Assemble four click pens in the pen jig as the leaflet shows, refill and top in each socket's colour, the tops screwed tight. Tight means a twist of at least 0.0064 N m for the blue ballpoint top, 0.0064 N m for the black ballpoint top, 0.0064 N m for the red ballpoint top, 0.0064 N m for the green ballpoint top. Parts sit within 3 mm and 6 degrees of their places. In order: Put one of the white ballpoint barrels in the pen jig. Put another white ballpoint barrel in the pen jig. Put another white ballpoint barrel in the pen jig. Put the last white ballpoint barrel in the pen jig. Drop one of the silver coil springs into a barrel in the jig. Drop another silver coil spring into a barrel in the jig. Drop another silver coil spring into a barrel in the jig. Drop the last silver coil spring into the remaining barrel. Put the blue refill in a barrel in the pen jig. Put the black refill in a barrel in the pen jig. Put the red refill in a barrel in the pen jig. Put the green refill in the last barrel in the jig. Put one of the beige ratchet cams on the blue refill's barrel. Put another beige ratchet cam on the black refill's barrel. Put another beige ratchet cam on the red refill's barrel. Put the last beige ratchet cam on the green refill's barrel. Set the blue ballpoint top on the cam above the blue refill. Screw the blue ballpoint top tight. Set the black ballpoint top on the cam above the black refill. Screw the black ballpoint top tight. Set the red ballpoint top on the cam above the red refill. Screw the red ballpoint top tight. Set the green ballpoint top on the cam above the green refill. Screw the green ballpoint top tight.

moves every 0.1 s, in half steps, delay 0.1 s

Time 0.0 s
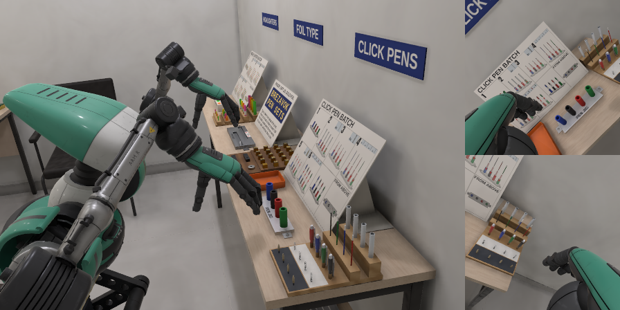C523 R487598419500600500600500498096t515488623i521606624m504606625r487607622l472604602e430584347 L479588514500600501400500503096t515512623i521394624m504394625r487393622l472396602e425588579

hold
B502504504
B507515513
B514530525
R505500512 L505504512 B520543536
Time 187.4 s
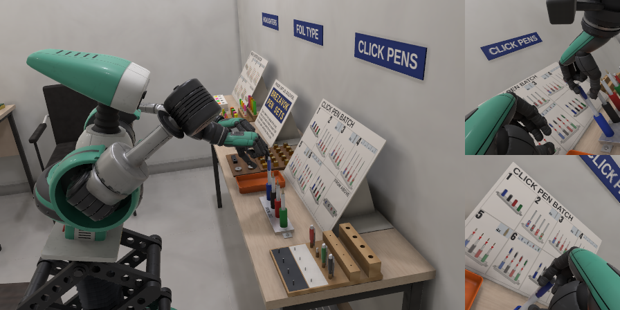C523 R509625526542591499591458499016t515525624i515569625m506543574r490540566l478539559e473556449 L500626560551574455437567540008t515465625i521442625m504441626r488441622l472439610e384599623

R510500485
R502500482
R496500481
R490500485
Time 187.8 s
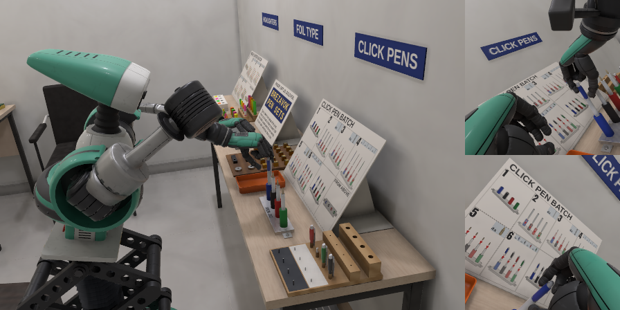C523 R511625523542591499591458499016t515525624i516569625m506544574r490540566l478539559e473556446 L500625560551574455437567540008t515465625i521442625m504441626r488441622l472439610e384599623

R483498490
R480498498
R481500506
R484500512i500496500
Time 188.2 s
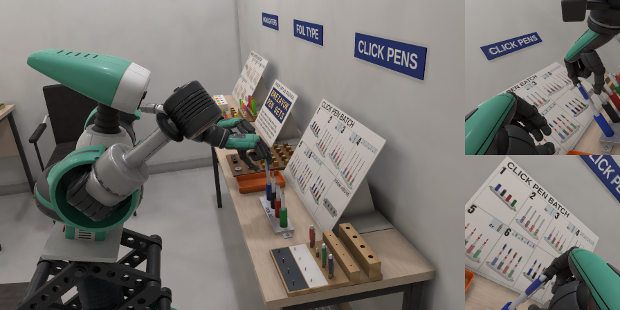C523 R509625521542591499591458499017t515525624i515571625m506544574r490540566l478539559e473556444 L500625560551574455437567540008t515465625i521442625m504441626r488441622l472439610e384599623

R488500519e496496520
R495500522i501493499
R501500524i502491499
R507500523i502489499
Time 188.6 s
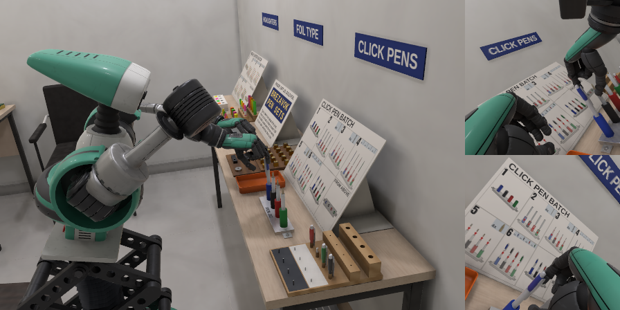C523 R508625523542591499591458498019t515525624i514575626m506544574r490540566l478539559e473555447 L500625559551574455437567540008t515465625i521442625m504441626r488441622l472439610e384599623

R510500517i502486498
R514500504i502486498
R515500492i500497499
R514500484i500504500
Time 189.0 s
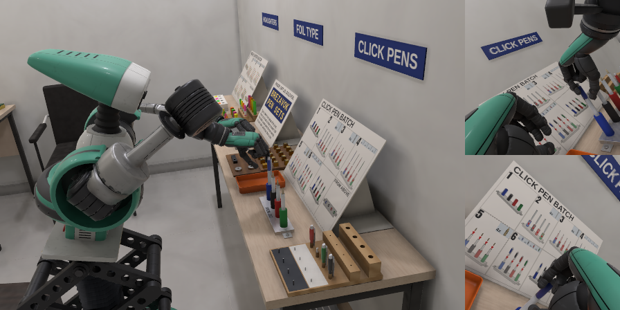C523 R510625526542591499591458499013t515525624i516563625m506544574r490540566l478539559e473556449 L500626560551574455437567539008t515465625i521442625m504441626r488441622l472439610e383599623

R506500481i499506501
R498500482i499505501
R490500485i499503501
R485498488i499501500
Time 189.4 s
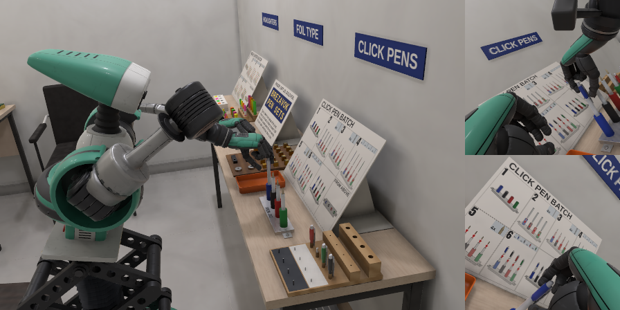C523 R511625523542591499591458499016t515525624i515568625m506544574r490540566l478539559e474556445 L500626560551574455437567540008t515465625i521442625m504441626r488441622l472439610e384599623

R483498494e494490499
R482500502i500499499
R482500512
R486500517i500497499
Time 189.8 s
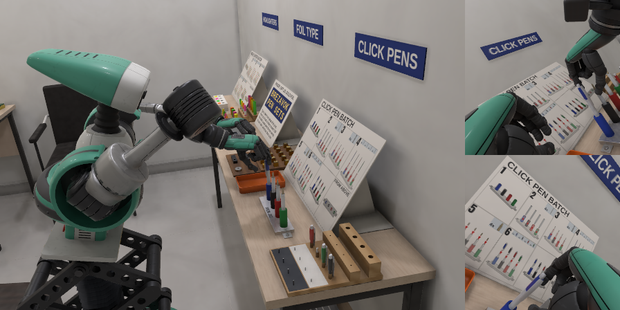C523 R509625521542591499591458499017t515525624i515571626m506544574r490540566l478539559e473555445 L500625559551574455437567540008t515465625i521442625m504441626r488441622l472439610e384598623

R494500521i501496500
R501500524i501495500
R509500523i501495500
R516500520i501496500
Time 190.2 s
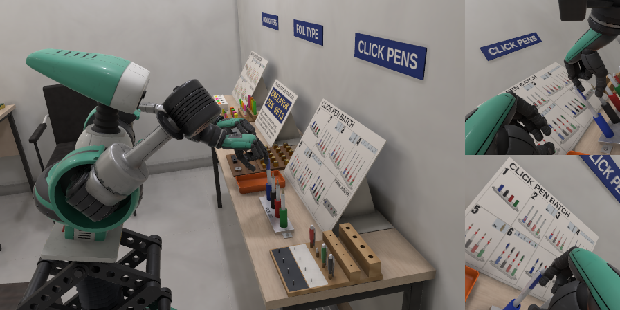C523 R507625523542591498591458498016t515525624i514569625m506544574r490540566l478539559e473555448 L500625559551574455437567540008t515465625i521442625m504441626r488441622l472439610e384598623

R522502521
R522504517i501501500
R521506510
R518508504i500507501
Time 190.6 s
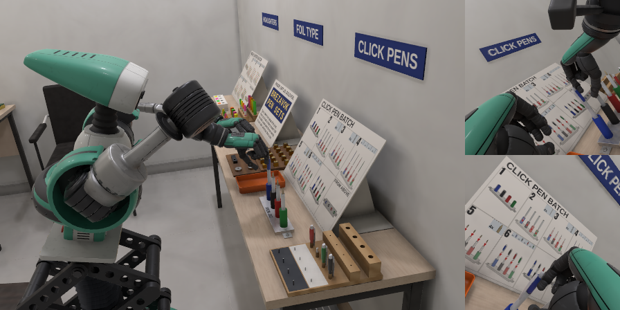C523 R510625522543590498590457497012t515525624i516560624m506544574r490540566l478539559e473556447 L500625559551574456437567540008t515465625i521442625m504441626r488441622l472439610e384598623

R510508499i500510502
R507508495499494506500i500512503e498496482
R511504491500490516500i500512502
R513498489499486524500i500508501
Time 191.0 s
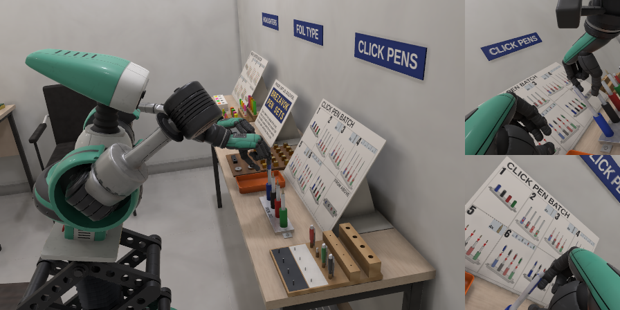C523 R511626521541591499591459500016t515525624i515569626m506544574r490540566l478539559e473556443 L500626560551574455437567539008t515465625i521442625m504441626r488441622l472439610e384598623

R517494492499484528500i500501500
R518494498499484528500i499497499
R517496506499486530500i500495499
R513496512497486530500
